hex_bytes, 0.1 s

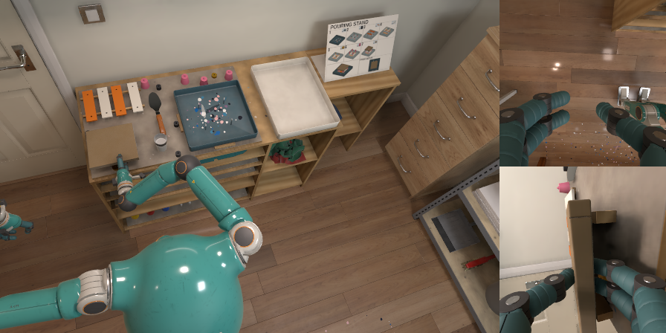R -372 1397 720, -31 26 92, 8 97 -25, 11, tips 0 -15 144, 12 13 145, -12 14 145. L -657 1342 375, 0 100 0, 95 0 31, 28, tips 0 23 145, 12 -22 147, -12 -22 147. Base. Camera 1476, 11 88 46, 99 -13 0

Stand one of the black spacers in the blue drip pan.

8387527B68658197FFFF3800800800800800800800800800800800800800800800C6E800800800800800800800800800800800800
